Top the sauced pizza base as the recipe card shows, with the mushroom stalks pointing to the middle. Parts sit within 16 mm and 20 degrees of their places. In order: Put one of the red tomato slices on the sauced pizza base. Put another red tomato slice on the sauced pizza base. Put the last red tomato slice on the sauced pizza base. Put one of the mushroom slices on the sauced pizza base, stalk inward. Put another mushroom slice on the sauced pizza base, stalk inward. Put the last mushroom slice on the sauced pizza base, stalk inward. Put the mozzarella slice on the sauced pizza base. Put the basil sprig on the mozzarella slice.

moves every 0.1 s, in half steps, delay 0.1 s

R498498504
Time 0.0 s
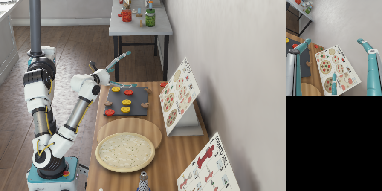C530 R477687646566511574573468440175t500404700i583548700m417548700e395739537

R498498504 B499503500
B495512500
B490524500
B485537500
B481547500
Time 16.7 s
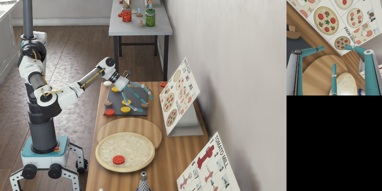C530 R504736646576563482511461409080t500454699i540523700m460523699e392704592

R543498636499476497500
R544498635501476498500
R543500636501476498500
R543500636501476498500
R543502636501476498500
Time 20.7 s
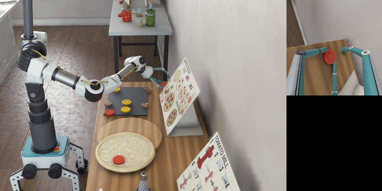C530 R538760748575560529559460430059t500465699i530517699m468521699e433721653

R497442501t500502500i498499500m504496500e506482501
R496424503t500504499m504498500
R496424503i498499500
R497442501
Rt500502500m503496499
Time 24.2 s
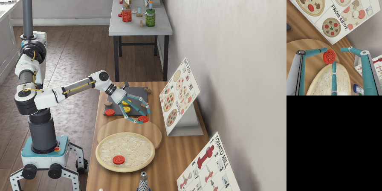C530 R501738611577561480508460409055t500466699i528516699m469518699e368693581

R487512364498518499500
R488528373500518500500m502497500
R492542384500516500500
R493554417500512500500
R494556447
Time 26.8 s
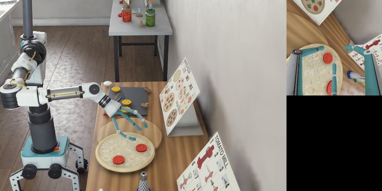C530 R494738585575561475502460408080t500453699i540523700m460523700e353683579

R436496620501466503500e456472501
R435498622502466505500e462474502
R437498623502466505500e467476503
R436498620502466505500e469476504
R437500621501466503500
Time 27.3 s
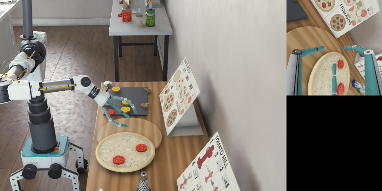C530 R480736611577563493525461411080t500453699i540523700m460523700e344676579

R436500620501466503500
R437502623501466503500
R437506621500466504500
R437514621500466504500
R439524617500468504500
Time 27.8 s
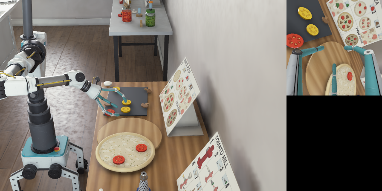C530 R467737637575565512546461420080t500453699i540523700m460523700e340673579

R443538610500470504500
R451544596500474504500
R459546576501480503500
R472536553501486503500
hold
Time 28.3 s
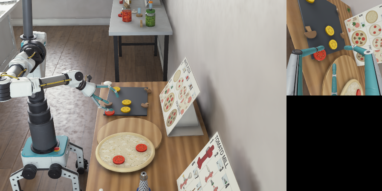C530 R456745659570567526562463431080t500453699i540523700m460523700e344676579

hold
hold
R498498504
hold
R499502502
R503518499
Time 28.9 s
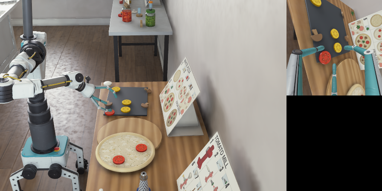C530 R454748662568567529565463433080t500453699i540523700m460523700e345677579

R506536497
R506544497
R503542499t500503500i497499500m502498500
R496536503t500508500i493496500m507496500
R493530501t500512500i490494500m510494500
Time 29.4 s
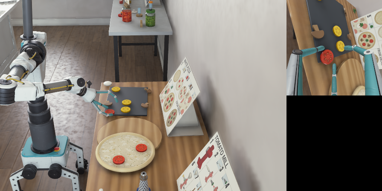C530 R455755662568567529565463433077t500455700i539523700m461522700e347679579

R493522501t500512500i490494500m510494500
Rt500502499i496498499m504498499
R496510498t500498500m502496499
Rt500497500
R497498496
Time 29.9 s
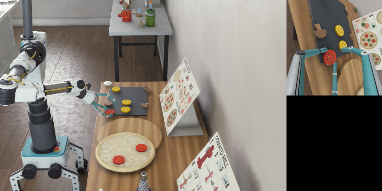C530 R454758662568567530565464433058t500466698i529517699m468522699e348680579

R497484496
R498464499
R499444502t500502500i498499500m504495499
R498426504m504497500
R498424504
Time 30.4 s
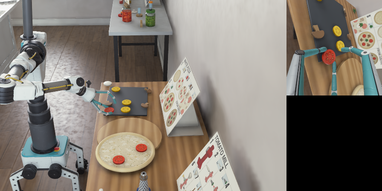C530 R454752661568567529565463433058t500463699i529517699m468519699e346678579

R498442504m503497500
R497468505
hold
hold
hold
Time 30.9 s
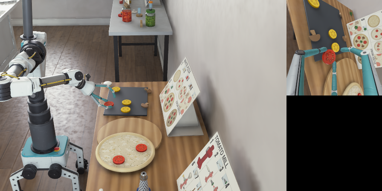C530 R454743661568567529565463433057t500464699i528516699m469519700e344675579

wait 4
R501498503
hold
hold
R498498504
hold
R498498499498502499500
R502490476498510499500e478490499
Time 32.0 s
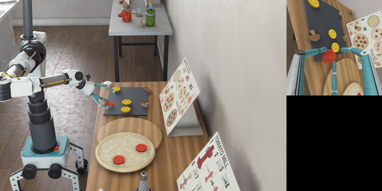C530 R454743661568567529565463433057t500464699i528516699m469518700e344675579

R504482446500520500500
R511474413500530500500
R516472390500538500500t500503500i499499500m503496499
R520474379500544500500
R522480371498546499500
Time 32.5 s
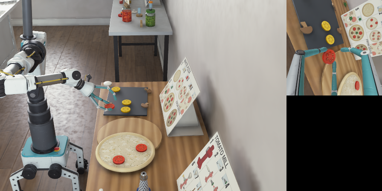C530 R456740648572567518554463424056t500464699i528516699m469518700e338671580

R520486370498546499500
R522492371498546499500
R523494369500546500500e490500502
R522496371500546500500e498508499
R523498369498546499500
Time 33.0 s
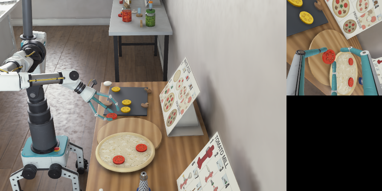C530 R461738622574567496530463412055t500465699i527516699m469518699e333668581

R521506373498546499500
R519526385498542499500
R516548402498536499500
R512562436498524499500
R506562464498514499500
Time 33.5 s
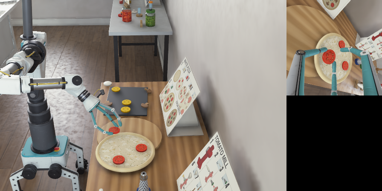C530 R466742591568567472498463407055t500465699i527516699m469518699e336671580

R500550487
R496538498500502500500m502498500
R497522501t500501500m501499500
Rt500499500m499500500
R501496503t500498500i501501500m499501500
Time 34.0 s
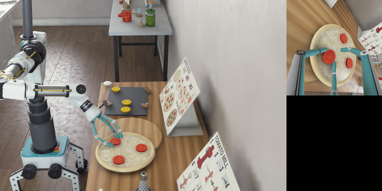C530 R467753586567567468492463407055t500465699i527516699m469518700e340673579

R502490501t500497500i502501500m498501500
R504490502t500497500i503502500m498501500
Rt500495500i507504500m495502500
Rt500494500i509505500m495503500
Ri507504501
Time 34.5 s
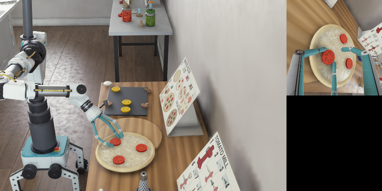C530 R468752586567567468492463407063t500461699i531518699m466520699e340674579

Ri504502501
Rm499501500
hold
R497494501
R498482504
R499464506
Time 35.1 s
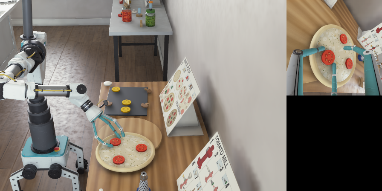C530 R468752586567567468492463407075t500456699i538522700m462522699e340674579

R505442521499500502500
R511430538501498503500
R524432570502496505500
R534444598502494508500
R542462620503494511500
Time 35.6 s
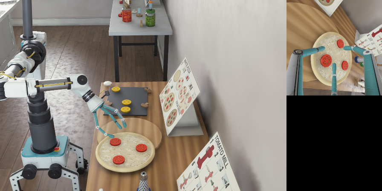C530 R470741593566569469494463407075t500456699i538522700m462522699e341674579

R545476628502494513500
R545488631502492513500
R545492631503492511500
R545494631503492511500e631568534
R545496631503494511500
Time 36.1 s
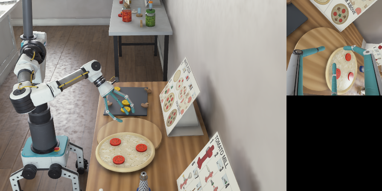C530 R480737620561575474503466406075t500456699i538522700m462522699e365691580

R545496631502494513500
R545496631502492513500
R545498631502492513500
R544496630503492511500
R545496631503492511500
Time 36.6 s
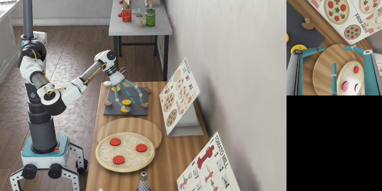C530 R489738647555581479511468406075t500456699i538522700m462522699e394702593

R544498630503492511500
R545498631503492511500
R545500631502492510500
R545500631502492510500e583484595
R544504630502492510500e577478598
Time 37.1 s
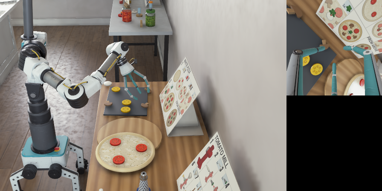C530 R499738675549586484519472406075t500456699i538522700m462522699e417705613

R544506630503492511500
R544510630503492511500
R545514628503492511500
R543520627503492511500
R539530623502492510500
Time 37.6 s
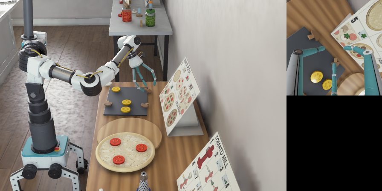C530 R508741702542590488526475407075t500456699i538522700m462522699e433702636

R534540614502492508500
R527542594502494505500
R519538569503496504500
R510526541
hold
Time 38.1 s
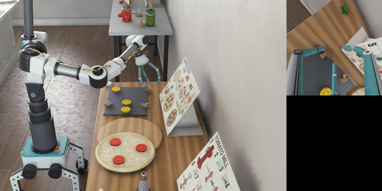C530 R514749722537592490531478408075t500456699i538522700m462522699e439702657

hold
hold
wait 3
R497496501
hold
hold
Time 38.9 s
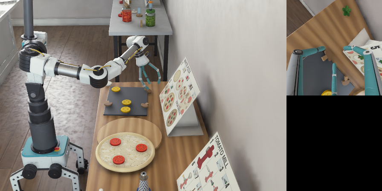C530 R515751724537593491532478408075t500456699i538522700m462522699e439703658

R500516496
R500536491503502499500e492530489
R501548489
R500544496t500503500i497499500m502498500
R493534501501500498500t500508500i492496500m507496500
R486526504t500512500i489494500m510494500
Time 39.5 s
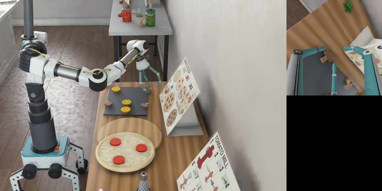C530 R515757723537593492531479407074t500457699i538522700m462522699e438707656

R486516504t500512500i489494500m510494500
R489510503t500503500i496497499m502496500
Rt500501500i498499499m500495500
R495502502
R499492502t500505499i497498500m499492500
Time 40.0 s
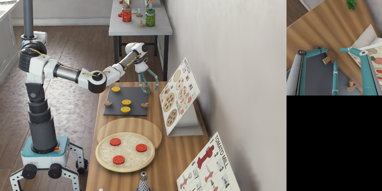C530 R514761723538592492531479407050t500468700i526515699m476520699e437709656

R502480501
R502460501t500504499
R499442502
R499428502m504497499
R498424504
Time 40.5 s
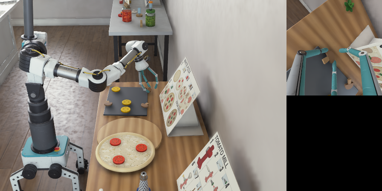C530 R514756723537592492531479407047t500469699i523513699m472516700e438706656

R499444502
R497468501
hold
hold
Rt500502500m504498499
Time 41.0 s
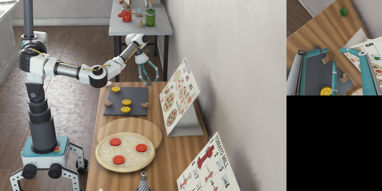C530 R514746723537592492531479407046t500469699i523513699m473517699e439701656

hold
R496494486499502497500
R493490458499504497500
R490484422498508495500e482510436
R485480392498510492500
